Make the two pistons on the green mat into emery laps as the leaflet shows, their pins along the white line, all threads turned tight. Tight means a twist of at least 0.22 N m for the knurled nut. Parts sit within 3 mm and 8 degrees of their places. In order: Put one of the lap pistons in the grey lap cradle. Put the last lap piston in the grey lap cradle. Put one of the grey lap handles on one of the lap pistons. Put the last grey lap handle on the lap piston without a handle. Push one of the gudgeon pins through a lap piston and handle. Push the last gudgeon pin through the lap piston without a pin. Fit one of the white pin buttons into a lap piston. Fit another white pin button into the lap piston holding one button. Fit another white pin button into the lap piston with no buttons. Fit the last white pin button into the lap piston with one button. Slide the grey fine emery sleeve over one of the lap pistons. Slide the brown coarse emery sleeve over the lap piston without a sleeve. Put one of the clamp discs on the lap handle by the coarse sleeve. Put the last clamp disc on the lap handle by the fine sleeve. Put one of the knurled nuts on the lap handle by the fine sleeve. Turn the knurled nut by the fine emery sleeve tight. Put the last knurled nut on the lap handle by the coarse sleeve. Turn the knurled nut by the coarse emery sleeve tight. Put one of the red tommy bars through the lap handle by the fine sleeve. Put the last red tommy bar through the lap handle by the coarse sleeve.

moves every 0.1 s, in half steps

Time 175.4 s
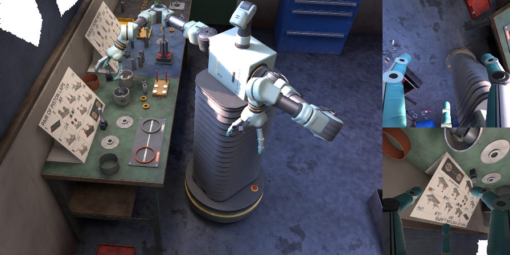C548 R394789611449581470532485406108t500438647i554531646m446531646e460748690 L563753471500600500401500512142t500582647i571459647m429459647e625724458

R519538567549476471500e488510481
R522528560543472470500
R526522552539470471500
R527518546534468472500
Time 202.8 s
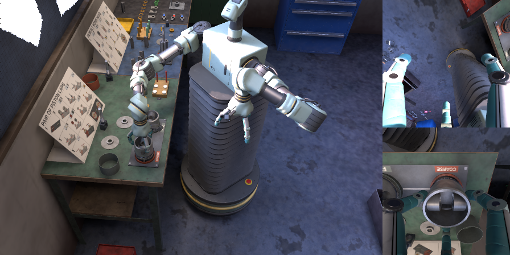C548 R449824518500600500444500417082t500452646i542525646m457525646e448768589 L552753484500600500401500515142t500582647i571459647m429459647e614724471

R504526503
R504522503500500500500
R502512502
hold
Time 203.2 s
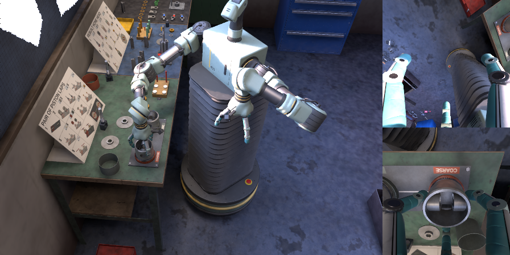C548 R449829518501600501444501417082t500452646i542525646m457525646e449771589 L552753484500600500401500515142t500582647i571459647m429459647e614724471

R501494504
R501494504
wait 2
R501498504t500514498i480490496m520490496
Rt500501500i500500501m500500501
Rt500499500i501501500m499501500
Rt500497500i502501500m498501500
Rt500497500i502501500m498501500
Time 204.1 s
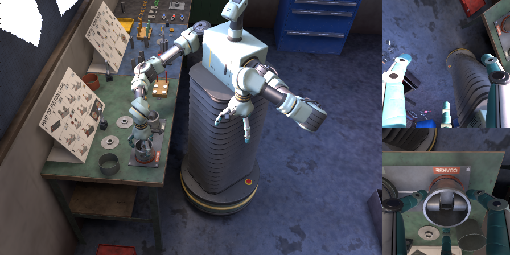C548 R449829518500600500444500417087t500450646i545527647m455527647e449772589 L552753484500600500401500515142t500582647i571459647m429459647e614724471

Rt500492500i506503500m494503500
Rt500489500i509505500m491505500
Ri507504500m494503500
Ri504502500
